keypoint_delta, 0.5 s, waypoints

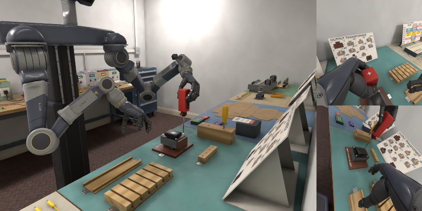R -104 336 858, -1 100 1, 99 0 13, 88, tips 15 -5 124, 24 98 125, 6 99 126, -10 41 66, -21 39 59. L 120 214 965, -42 80 -43, -70 2 71, 36, tips 17 -19 124, 20 -70 126, 5 -69 125, -13 -68 121, -28 -66 109. Base. Camera 479, 0 25 97, 100 2 0

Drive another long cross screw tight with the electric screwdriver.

R500500500495500500504500501t500499500i500500500m500500500r500500500l501500500 L501504499510500489489500510t502465489i501518495m500509497r501505499l500499500 B500500500
